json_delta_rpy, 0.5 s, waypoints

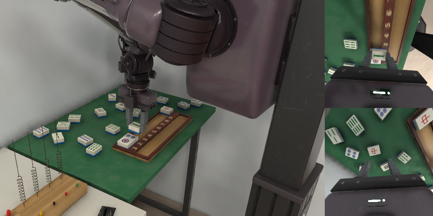R 557 -168 68, 0 1 -100, -90 43 1, 52. L 350 23 67, 1 0 -100, -99 -13 -1, 39. Base. Camera -237 686 568, 53 -72 -44, -78 -62 6

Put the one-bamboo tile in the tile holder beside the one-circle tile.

{"right": {"position": {"x": 80.5, "y": 17.9, "z": -19.9}, "rotation": {"roll": -0.5, "pitch": -0.2, "yaw": -18.4}}, "left": {"position": {"x": -61.9, "y": 30.2, "z": -11.8}, "rotation": {"roll": -0.1, "pitch": 0.4, "yaw": 2.7}, "grip": 0.27}, "base": {"forward": -0.3, "left": 0.0, "turn_left": 0.0}}
